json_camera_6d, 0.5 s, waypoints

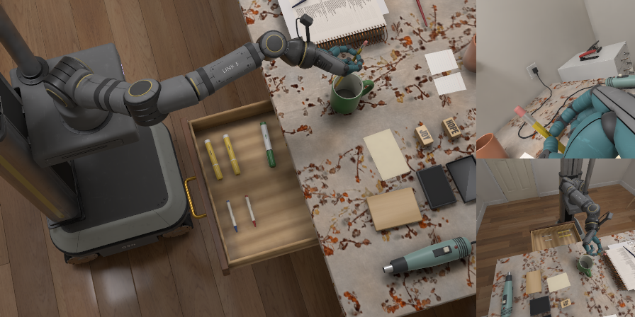R 287 -244 1575, 82 -33 47, 51 80 -32, 0, tips 14 30 90, 16 44 92, 5 38 54. Camera 2372, -4 -35 -94
{"arm": {"position": [0.287, -0.244, 1.575], "rotation": [0.270, -0.506, -0.819, 0.510, 0.797, -0.324], "gripper": 0.000, "thumb": [0.014, 0.030, 0.090], "index": [0.016, 0.044, 0.092], "middle": [0.005, 0.038, 0.054]}}

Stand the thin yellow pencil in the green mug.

{"arm": {"position": [0.309, -0.236, 1.625], "rotation": [0.276, -0.503, -0.819, 0.509, 0.799, -0.320], "gripper": 0.000, "thumb": [0.015, 0.033, 0.089], "index": [0.016, 0.040, 0.089], "middle": [0.005, 0.038, 0.054]}}
